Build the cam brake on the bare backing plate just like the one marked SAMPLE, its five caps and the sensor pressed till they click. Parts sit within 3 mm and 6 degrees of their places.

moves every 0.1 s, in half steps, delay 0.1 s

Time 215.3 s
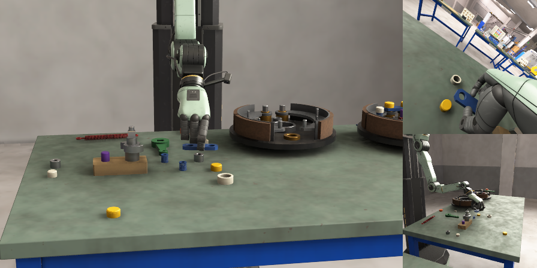C515 R500616647500600496501496400016t523532629i524579630m508554576r487551567e487571762

B486500500
hold
hold
hold
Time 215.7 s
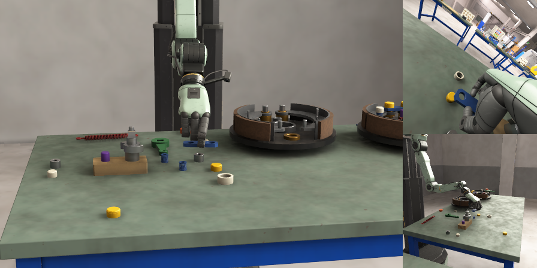C515 R500616652500600496501496400016t523532629i524579630m508554576r487551567e488571769

hold
hold
hold
R500500500
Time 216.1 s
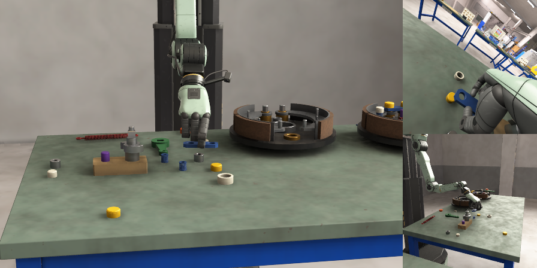C515 R501616652500600496501496400016t523532629i524579630m508554576r487551567e488571769

hold
hold
hold
R504478508
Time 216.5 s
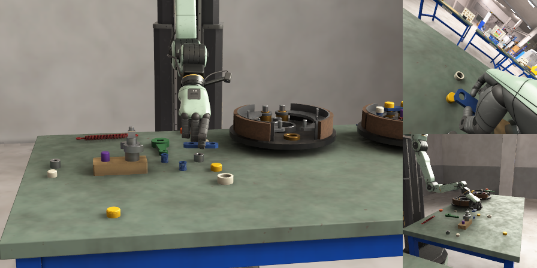C515 R501617652500600496501496400016t523532629i524579630m508554576r487551567e488571769

R511458518
R529456547500498500500
R547466576500496500500
R559474598500494500500t500509496i501490497r500501500
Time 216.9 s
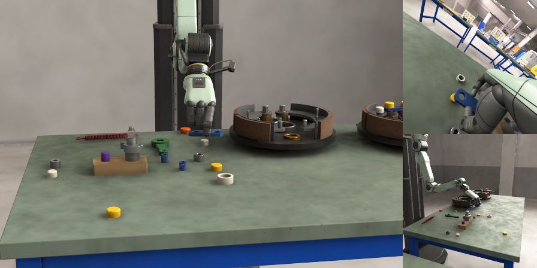C515 R505609659500600496502496400016t523532629i524579630m508554576r487551567e488572773

R566482608
R568486609503496500500
R567488607503494500500
R566488608503494500500
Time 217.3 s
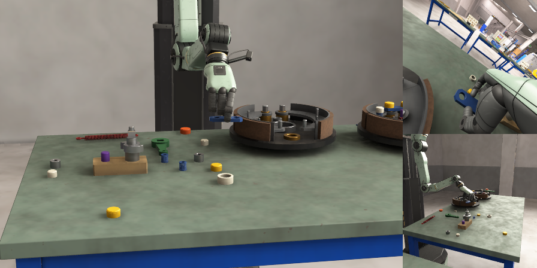C515 R520605682500600495506496400016t523532629i523580631m508554576r487552567e488575790

R568486609503494500500
R566486608504494498500
R566488605504494498500
R560488599
